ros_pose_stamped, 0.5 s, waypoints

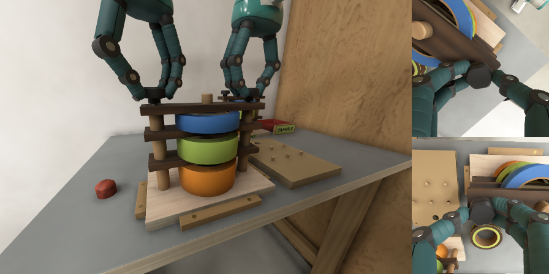R 402 -228 1013, 1 0 -100, 0 100 0, 25, tips 0 -21 146, 12 21 147, -12 21 147. L 413 -55 1012, 0 -3 -100, -52 86 -2, 25, tips 0 22 145, 12 -20 147, -12 -21 146. Base. Head -25 18. Camera 188 -39 1008, 86 -39 -32, -42 -91 0
right_pose: {position: {x: 0.4019, y: -0.2282, z: 1.0126}, orientation: {x: 0.000, y: 1.000, z: 0.001, w: 0.007}}
right_gripper: {position: 0.0253}
right_thumb: {thumb_x: 0.0000, thumb_y: -0.0212, thumb_z: 0.1455}
right_index: {index_x: 0.0115, index_y: 0.0212, index_z: 0.1468}
right_middle: {middle_x: -0.0115, middle_y: 0.0212, middle_z: 0.1466}
left_pose: {position: {x: 0.4132, y: -0.0552, z: 1.0122}, orientation: {x: 0.268, y: -0.963, z: 0.013, w: 0.002}}
left_gripper: {position: 0.0250}
left_thumb: {thumb_x: 0.0000, thumb_y: 0.0216, thumb_z: 0.1453}
left_index: {index_x: 0.0115, index_y: -0.0204, index_z: 0.1466}
left_middle: {middle_x: -0.0115, middle_y: -0.0206, middle_z: 0.1464}
base: {forward: 0.0000, left: 0.0000, turn_left: 0.000}
head: {pan: -0.428, tilt: 0.323}

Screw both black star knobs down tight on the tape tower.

right_pose: {position: {x: 0.4022, y: -0.2281, z: 1.0138}, orientation: {x: -0.200, y: 0.980, z: 0.002, w: 0.007}}
right_gripper: {position: 0.0382}
right_thumb: {thumb_x: 0.0000, thumb_y: -0.0286, thumb_z: 0.1458}
right_index: {index_x: 0.0115, index_y: 0.0283, index_z: 0.1473}
right_middle: {middle_x: -0.0115, middle_y: 0.0290, middle_z: 0.1469}
left_pose: {position: {x: 0.4132, y: -0.0552, z: 1.0122}, orientation: {x: 0.456, y: -0.890, z: 0.013, w: 0.005}}
left_gripper: {position: 0.0368}
left_thumb: {thumb_x: 0.0000, thumb_y: 0.0279, thumb_z: 0.1453}
left_index: {index_x: 0.0115, index_y: -0.0276, index_z: 0.1469}
left_middle: {middle_x: -0.0115, middle_y: -0.0261, middle_z: 0.1466}
